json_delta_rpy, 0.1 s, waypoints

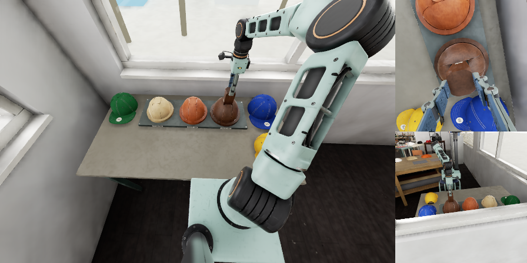R 592 -29 234, 0 0 -100, 100 0 0, 50. Base. Camera -11 138 730, 53 2 -85, 4 -100 0

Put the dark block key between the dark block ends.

{"arm": {"position": {"x": 1.3, "y": 0.0, "z": -36.7}, "rotation": {"roll": -0.1, "pitch": -0.1, "yaw": 0.2}, "grip": 0.26}, "base": {"forward": 0.2, "left": -0.6, "turn_left": 0.0}}
